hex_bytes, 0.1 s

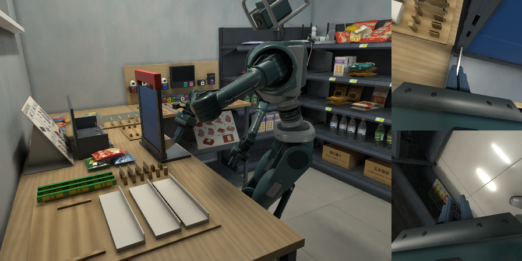R 200 717 1635, -47 84 27, 86 50 -5, 17. L -102 386 1168, -48 84 -24, -45 0 89, 2. Base. Camera 1274, -1 28 96, 100 4 0

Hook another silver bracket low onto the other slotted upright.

800800800800800800D768008008077FD8127FDFF2800800800
